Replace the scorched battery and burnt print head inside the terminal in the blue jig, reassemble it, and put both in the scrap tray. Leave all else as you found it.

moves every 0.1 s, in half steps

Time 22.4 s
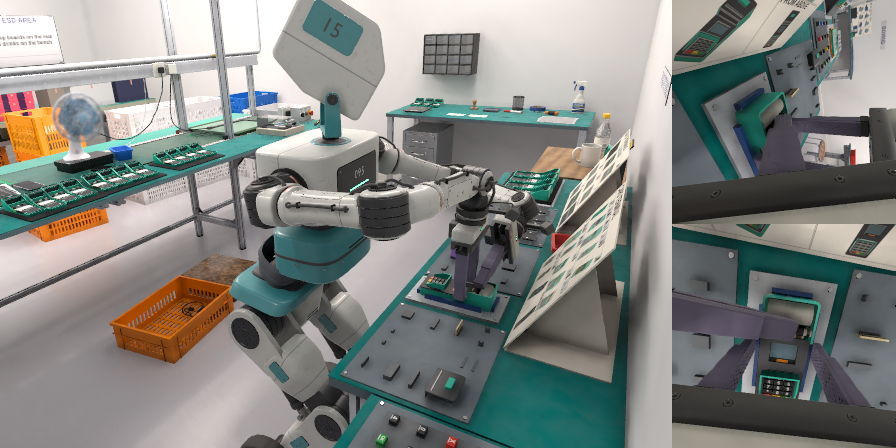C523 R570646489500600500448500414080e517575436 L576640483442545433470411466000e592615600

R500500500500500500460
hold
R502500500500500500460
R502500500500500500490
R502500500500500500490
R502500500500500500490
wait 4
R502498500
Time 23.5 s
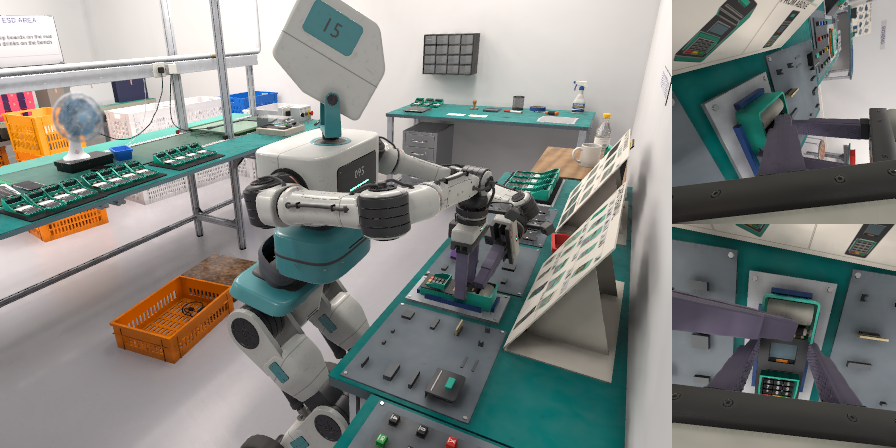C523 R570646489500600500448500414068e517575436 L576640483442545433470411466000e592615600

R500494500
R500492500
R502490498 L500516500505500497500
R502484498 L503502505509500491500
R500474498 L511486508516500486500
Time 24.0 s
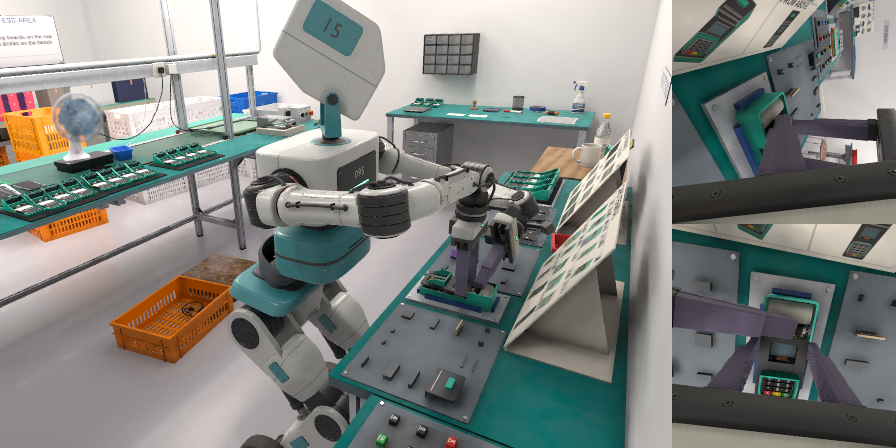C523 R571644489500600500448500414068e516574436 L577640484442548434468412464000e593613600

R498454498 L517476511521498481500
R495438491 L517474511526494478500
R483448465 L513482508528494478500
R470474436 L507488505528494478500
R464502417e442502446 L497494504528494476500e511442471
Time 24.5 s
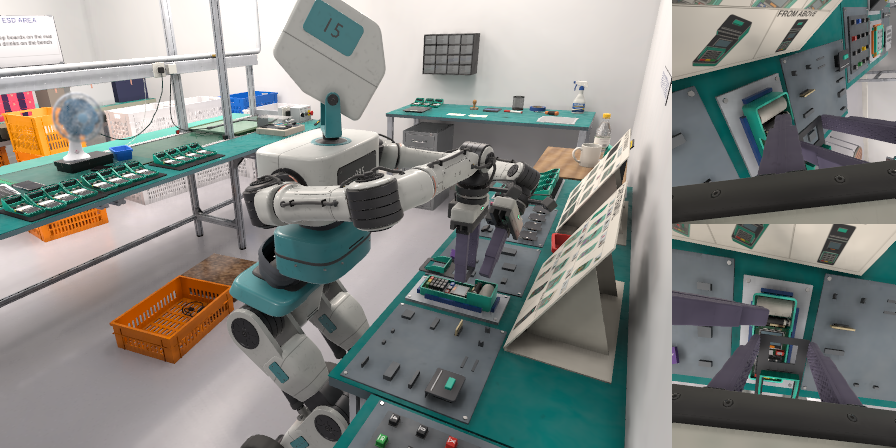C523 R567632481501600500448500414068e510569431 L580635486457572446455431443000e597599595

R461522413 L491496505528494476540
R459530413 L485498508530494478540
R457532412500500502500 L476502512529494480540
R459530413 L463506518530494478540
R459530413e431516465 L454510523530494478540
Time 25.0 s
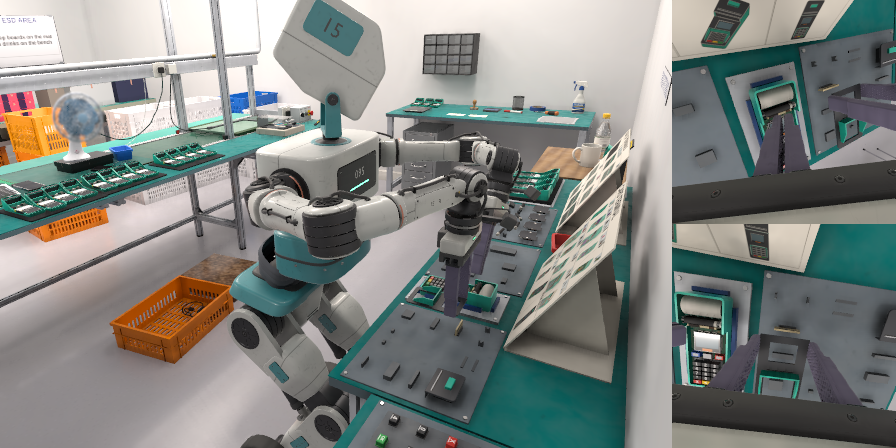C523 R556639457500600500448501414068e492575418 L574635489477591467448459425014e597585585

R461530415 L448510524529496480540
R464530421 L443510525529496480520
R473538443 L445510526529494480500e482456436
R485542465 L449510526527494482500
R492538485 L458508520523496485500
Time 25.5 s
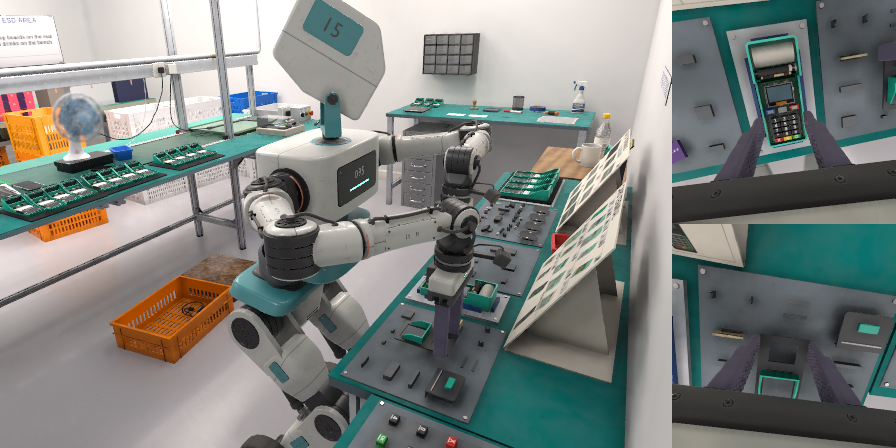C523 R549647440500600501448500414068e478580412 L561638495494599490447489416056e594574569

R499528496 L470506513516498490500
R500514500 L485502508509498495500
L495502503
hold
hold
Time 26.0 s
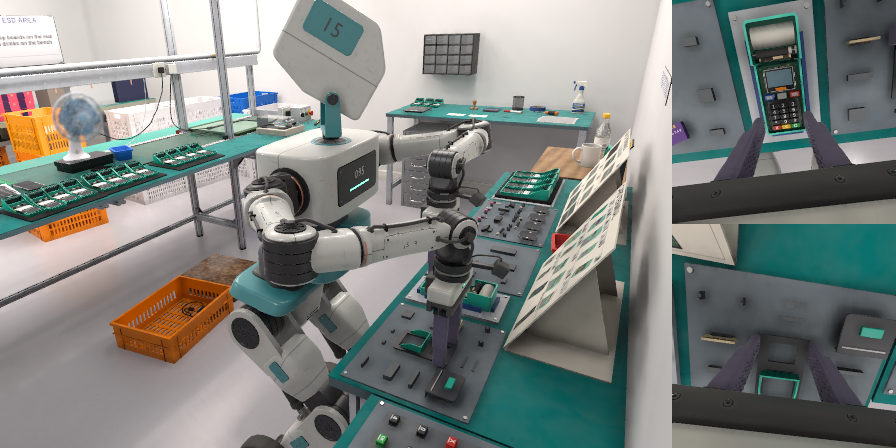C523 R548652439500600500448500414068e478581412 L556639497501600500448501414056e591572563

R500502500500500500512 L498518498
L498534498
L500536500
L500526500
L500514500
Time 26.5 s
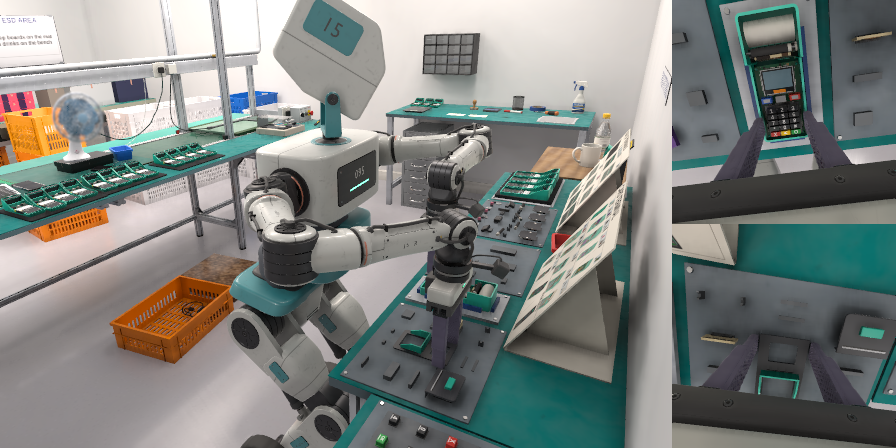C523 R548652439500600500448500414080e478581412 L556646497501600500448501414056e592576563

hold
L500500500
L500500500500500502494
hold
hold
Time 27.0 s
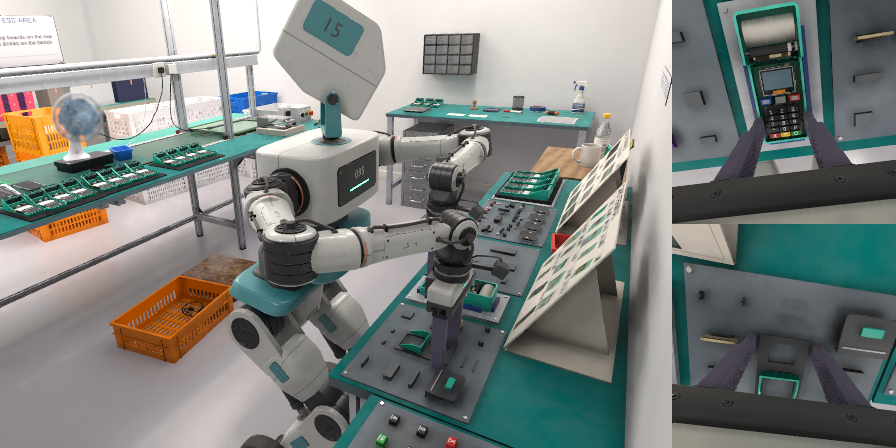C523 R548652439500600500448500414080e478581412 L556646497500600500448500414050e592576563

hold
L500500500500500500494
hold
L500500500500500500494
hold
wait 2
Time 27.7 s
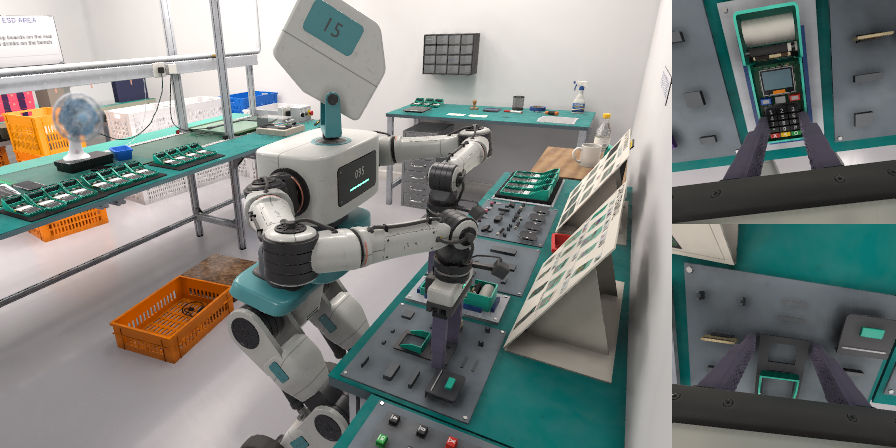C523 R548652439500600500448500414080e478581412 L556646497500600500448500414043e592576563

R502482500 L500490500
R502458502 L502476500
R501432506 L506460503
R502422511500498500500e507462507 L513452510
R507438519500490500500 L536462530e510478542
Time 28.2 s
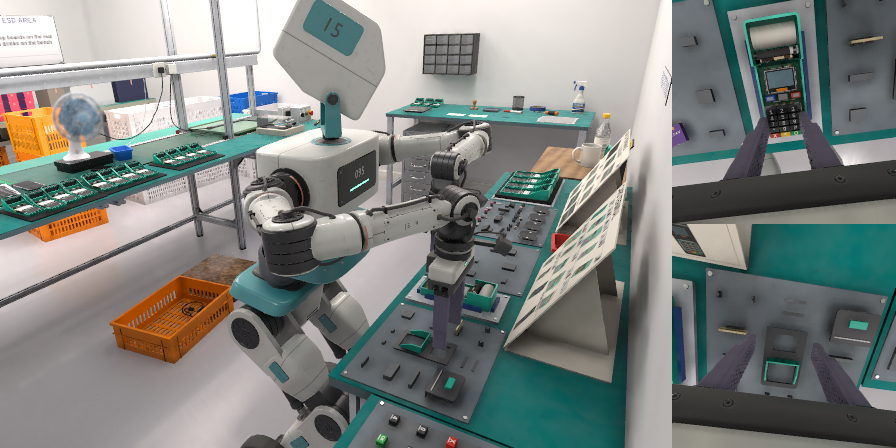C523 R549639440500600500449500414080e478576412 L557639498500600500448500414043e592573565

R507464530500478500494 L561478548
R509484532498470500500 L574498558
R509494532498466500500 L575510562
R511500536498466500500 L577516563
R512502540498464500494 L577516563
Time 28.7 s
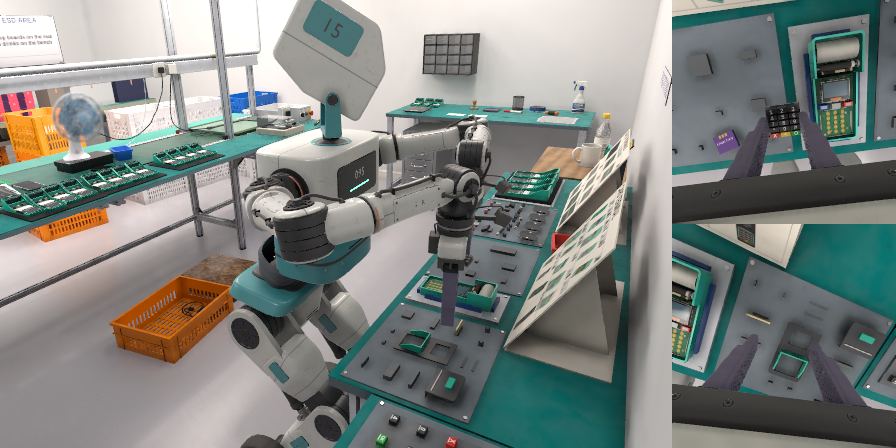C523 R551634449501600499474499404074e484573415 L576638514499600500448499414043e597575586

R512504542498464500500 L577516563e502512575
R512504542498464500494 L577516561500500498500e498510575
R512502542498464500500 L572516558e496514566
R512502542498466500494 L565520553e494514554
R512502542498466498500 L545532535e495512532
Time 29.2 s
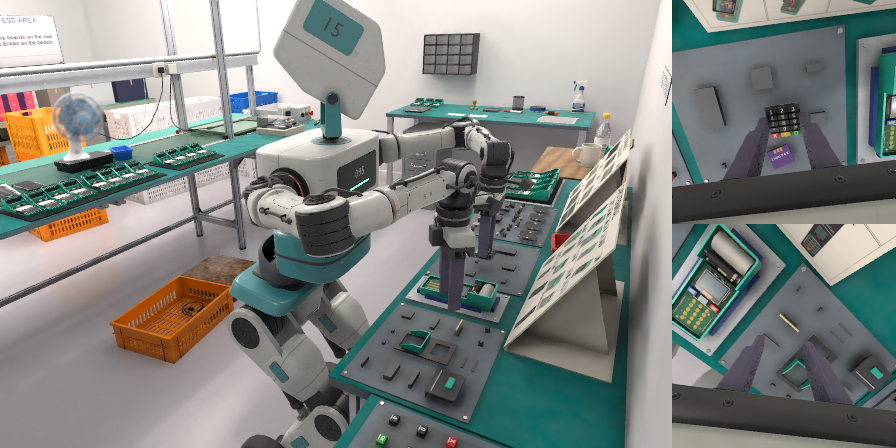C523 R554635460502600497508496400056e492573418 L596643530500600500448499415043e596579605

R514502543498464498494 L524542518e498516516
R514502543498464500500 L509538507
R512502542498466500494 L504528503
R512502542498466500500e529490519 L500514500
R512502542498464500494
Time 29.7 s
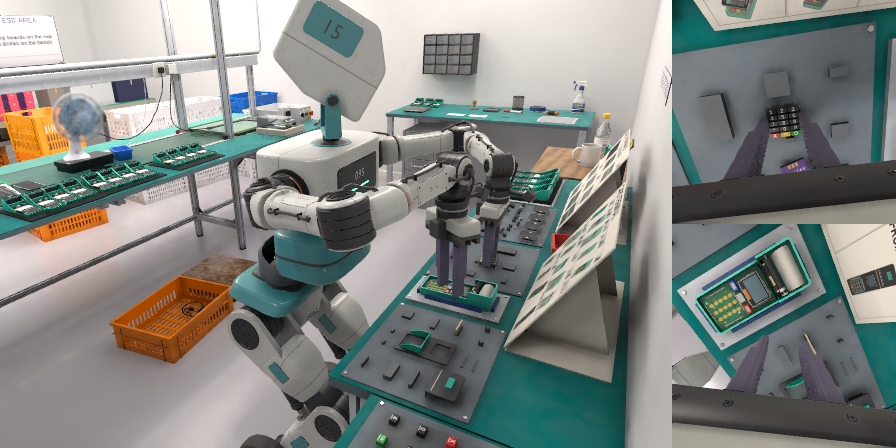C523 R557635472504600495540494409044e501572423 L599651533500600500448500414043e596582608

R512502542498464500500
R511504544498464498494
R514502543498466498500
R514502543498466500494
R514502543498464500500
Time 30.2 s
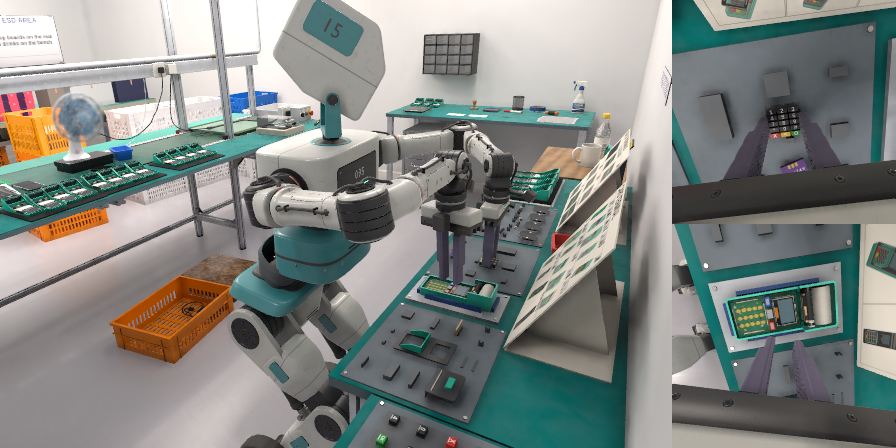C523 R560636484506600495568492427026e509572429 L599651533500600500448500414043e596582608

R512502540498464498494
R509502532498468498500
R507506521498472500494
R505518517500484500500
R503528517
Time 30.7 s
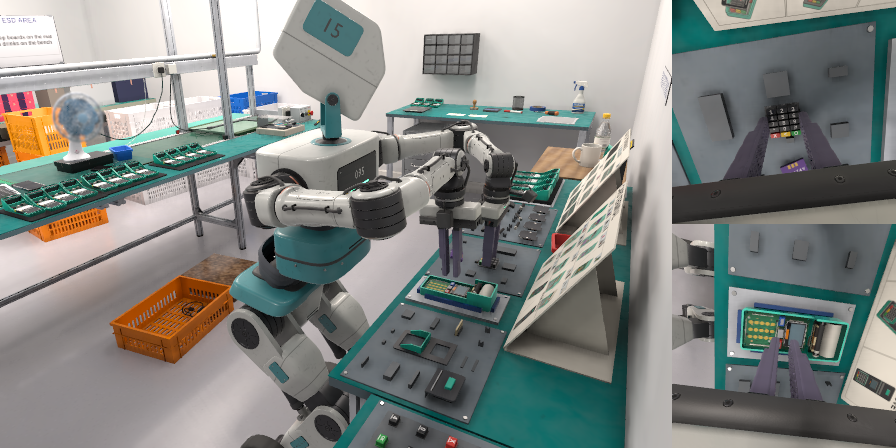C523 R563638492508600495585490448014e514573434 L599651533500600500448500414043e596582608

R502522511500500500500
hold
hold
hold
R500512500 L500502500500500500513
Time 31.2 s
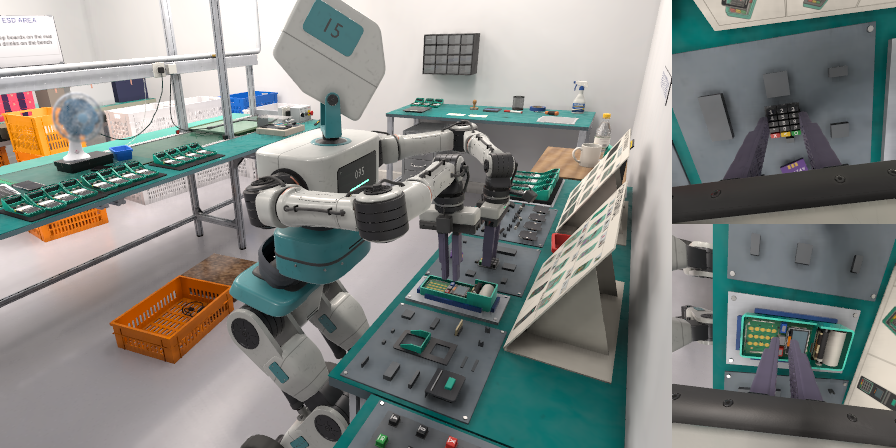C523 R563641493508600495585490448014e515575435 L599651533500600500448500414043e596582608

R498524500
R498526500e500508498
R500520500e500500500
R500516500e500502500
R500514500e500510498
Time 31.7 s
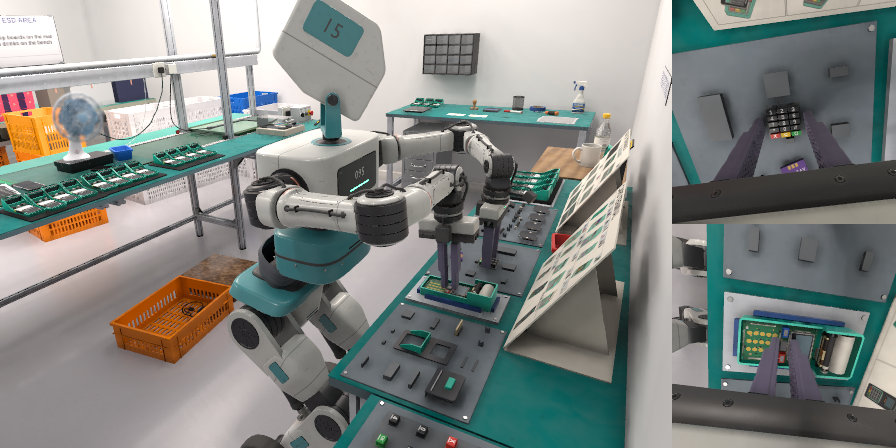C523 R563647493508600495585490449014e515577434 L599651533500600500448500414056e596582608

R500508500e500508498
R500504500e500502500
hold
R500504500500500500496
hold
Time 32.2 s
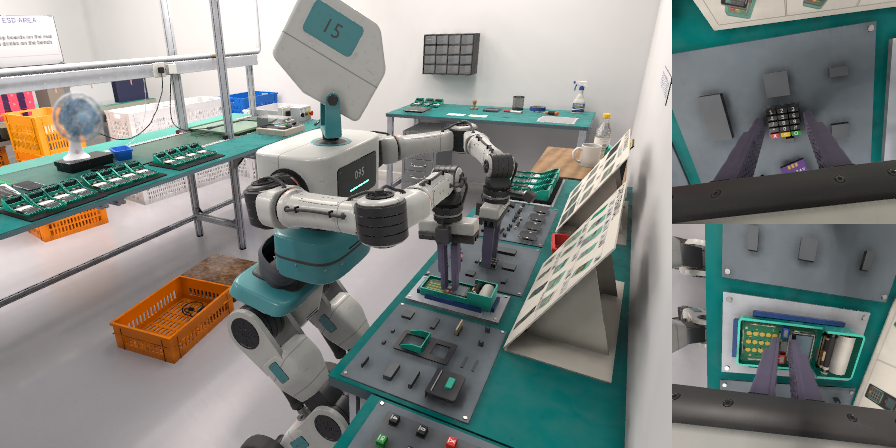C523 R563647493509599495585490448014e515577434 L599651533500600500448500414056e596582608

hold
hold
R498504500502500502497
hold
hold
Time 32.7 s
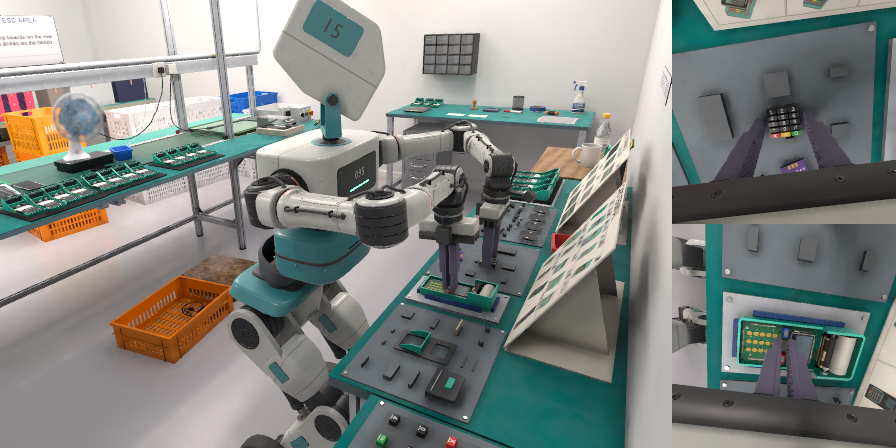C523 R563647493508600495585490448008e515577434 L599651533500600500448500414056e596582608

hold
R498504500500500500497
hold
hold
R498496500
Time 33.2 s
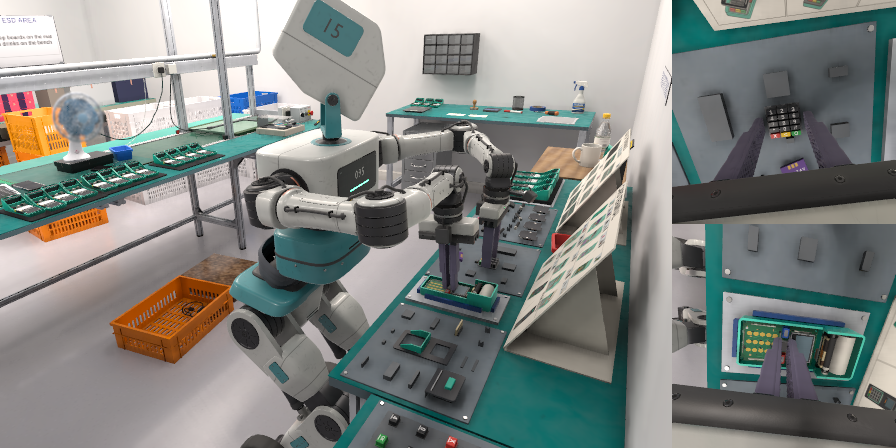C523 R563647493508600495585490448008e515577434 L599651533500600500448500414056e596582608

R498486500 L500496500
R500476500 L498480498
R500468500 L495462495
R502448500 L479450478
R499432496 L458450459500500500496
